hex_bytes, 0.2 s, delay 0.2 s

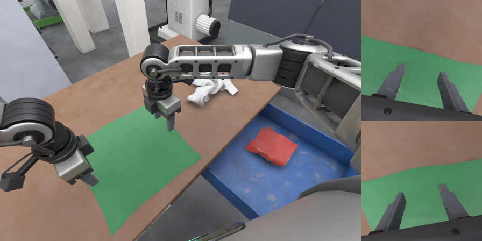R -53 421 326, 0 100 0, 66 0 -75, 56. L -237 420 162, 0 100 0, -66 0 75, 55. Base. Head -19 52. Camera 1330, 0 79 61, 100 0 0

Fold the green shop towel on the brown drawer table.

80A7DD8EF80280080D7DE7FF83A8EF8027FE81B7FC800800800800800
